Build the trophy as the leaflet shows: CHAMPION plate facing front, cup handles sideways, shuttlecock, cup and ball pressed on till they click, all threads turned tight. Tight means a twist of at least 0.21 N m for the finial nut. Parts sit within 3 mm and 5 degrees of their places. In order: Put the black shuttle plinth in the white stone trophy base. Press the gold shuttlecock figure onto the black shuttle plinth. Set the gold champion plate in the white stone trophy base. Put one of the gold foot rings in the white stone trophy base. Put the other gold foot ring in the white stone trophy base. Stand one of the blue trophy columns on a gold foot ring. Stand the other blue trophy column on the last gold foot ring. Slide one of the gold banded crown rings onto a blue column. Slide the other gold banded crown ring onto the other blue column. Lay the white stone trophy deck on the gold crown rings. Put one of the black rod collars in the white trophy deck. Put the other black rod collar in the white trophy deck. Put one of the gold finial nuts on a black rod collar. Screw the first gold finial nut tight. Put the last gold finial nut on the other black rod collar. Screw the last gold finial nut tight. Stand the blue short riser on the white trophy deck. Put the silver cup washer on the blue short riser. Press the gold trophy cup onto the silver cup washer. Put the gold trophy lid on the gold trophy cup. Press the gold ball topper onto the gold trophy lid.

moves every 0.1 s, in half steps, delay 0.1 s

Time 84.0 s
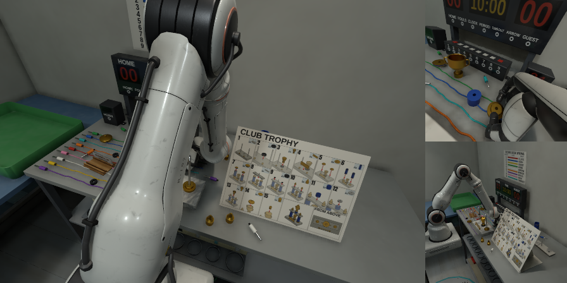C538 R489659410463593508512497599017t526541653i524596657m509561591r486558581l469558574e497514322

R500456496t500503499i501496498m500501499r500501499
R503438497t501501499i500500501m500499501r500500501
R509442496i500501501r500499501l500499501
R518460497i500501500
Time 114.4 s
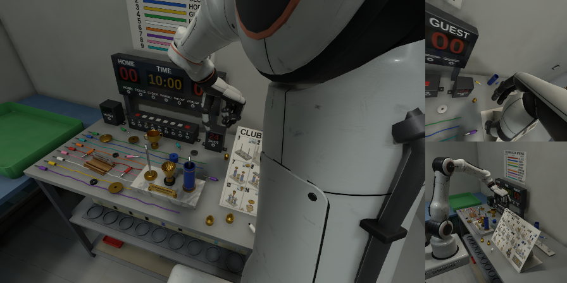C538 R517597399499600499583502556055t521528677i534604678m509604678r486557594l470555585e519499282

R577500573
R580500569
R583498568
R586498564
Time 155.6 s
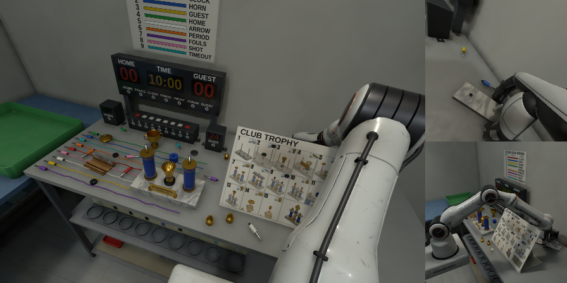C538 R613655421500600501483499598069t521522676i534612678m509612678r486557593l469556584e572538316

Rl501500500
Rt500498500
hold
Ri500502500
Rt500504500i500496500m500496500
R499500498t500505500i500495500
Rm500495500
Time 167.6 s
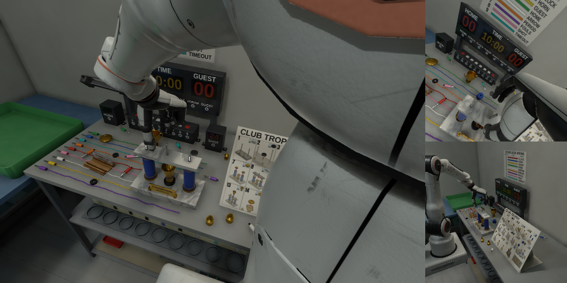C538 R466598376498600499528502596071t521520676i534612678m509613678r486557593l470556584e514495263

B488554501
B488560500
B487562500
B486565500
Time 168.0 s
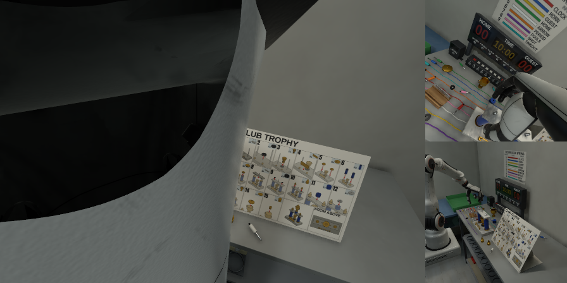C538 R441599377498600499528502596071t521520676i534612678m509613678r486557593l470556584e490495264

B486565501
B487561501
B487558500
B489552500
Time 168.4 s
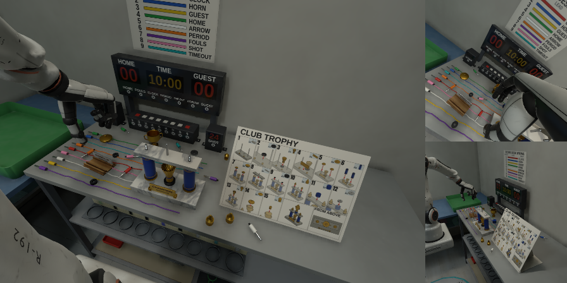C538 R413599379499600499528502596071t521520676i534612678m509613678r486557593l470556584e461495266

B491544500
B493535500
B494526500
B497515500
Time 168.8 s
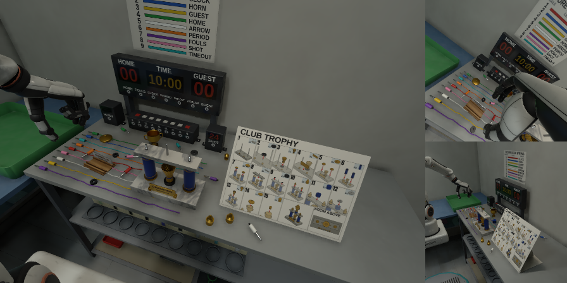C538 R392599380499600499528501596071t521520676i534612678m509613678r486557593l470556584e441495267

hold
hold
hold
hold
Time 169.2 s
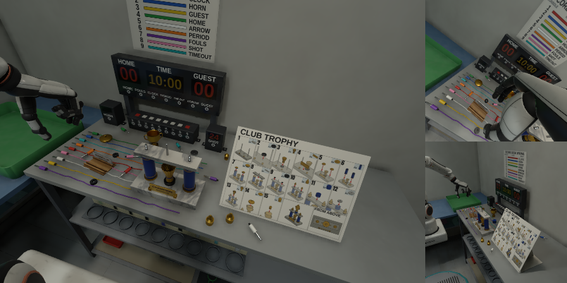C538 R389599380499600499528502596071t521520676i534612678m509613678r486557593l470556584e437495267

hold
Rt500498501i499504501m500497499
R504498499t500490502i497514502m499479490
Rt500477501i493521501m498459467
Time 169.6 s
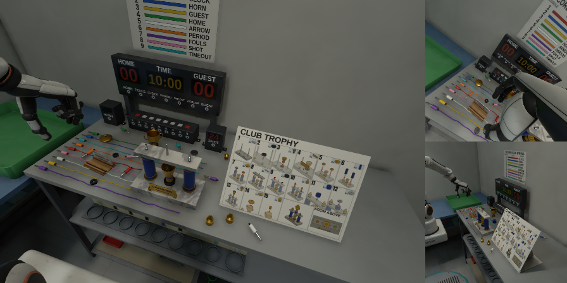C538 R388599380498600499528502596072t521519677i534613678m509612677r486557593l470556584e437495267

Rt500471499i492529498m499456442
Rt500475497i491520497m501472442
Ri494513497m502489468
Rm501497490
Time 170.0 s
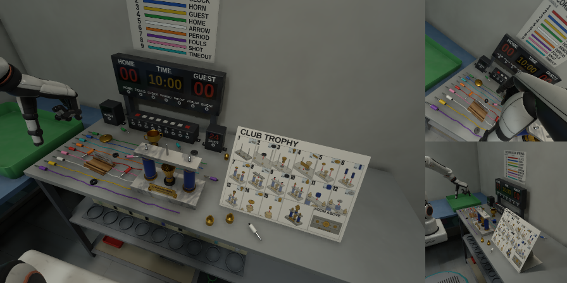C538 R389599380498600499528502596093t521489677i525644678m508563620r486557593l470556584e437495267

Rm500500495
Rt500501500i500499500m500501495
R507498506500496500500t500506502i500494502
R511498517501492502500t500511501i500489501
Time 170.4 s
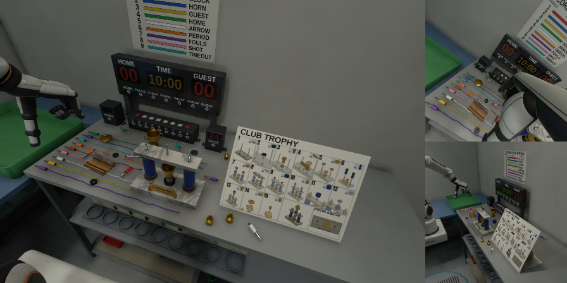C538 R389599380498600499528502596099t521485675i521648676m508562607r486557593l470556584e437495267

R517498526501488502500t500515501i500485501
R521500530501486502500t500512500i500488500
R522502532501484504500t500510500i500490500
R522504534501482504500t500512500i500488500
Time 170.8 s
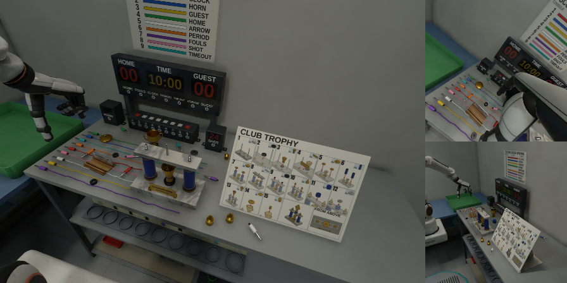C538 R391599386498600499520502598076t521500677i521632678m509562606r486557593l470556584e437495269

R523506536501482504500t500512500i500488500
R524508538501482504500t500511500i500489500
R523508536501482504500t500510499i500488492
R522512534501482504500t500509496i500488487
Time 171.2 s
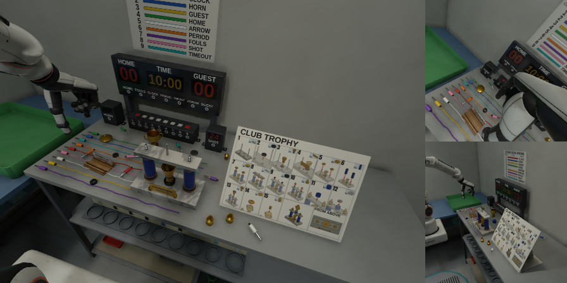C538 R396600394496600498505502600055t521513677i521618678m509562606r486557593l470556584e437495273

R522514534502482506500t500509490i502488480
R522518532502482506500t501510483i502490486
R522522532501482504500i502490492
R521524530501482504500t501504490i501497498
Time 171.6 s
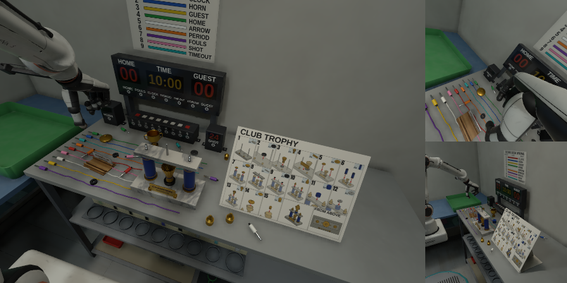C538 R400604402493600497491502600034t522527667i523601658m509562606r486557593l470556584e437497280

R520528529501482504500t501505494i500497500
R517530526501482504500t501504496
R515532522501482504500i500498500
R514532520501484504500t500502499
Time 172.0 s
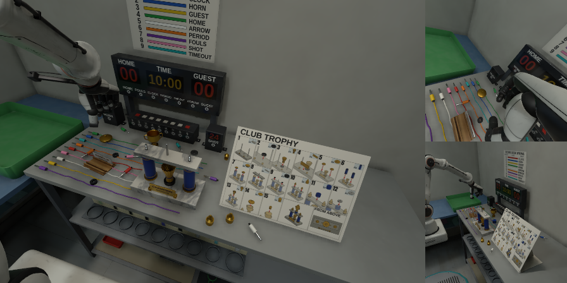C538 R404610409492600496477502597025t523533656i524596657m509562606r486557593l470556584e437499289

R514534518502484506500t500503500
R510538515500482506500i500498499
R510540515500482504500t501505499i501495498m500500497r500501498l500500499
R509540512500482504500t501503500i500499500m500500499r500500501l500500501
